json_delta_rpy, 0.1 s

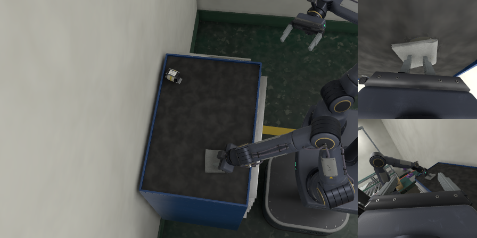R 270 -303 329, 44 89 -7, 84 -44 -32, 110. L 522 115 18, 49 -8 -87, 17 99 0, 30. Camera 471 589 1667, 14 -36 -92, -98 -16 -8

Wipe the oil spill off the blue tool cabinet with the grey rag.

{"right": {"position": {"x": 0.4, "y": 0.3, "z": 0.0}}, "left": {"position": {"x": 1.3, "y": 6.9, "z": 0.0}, "grip": 0.28}}
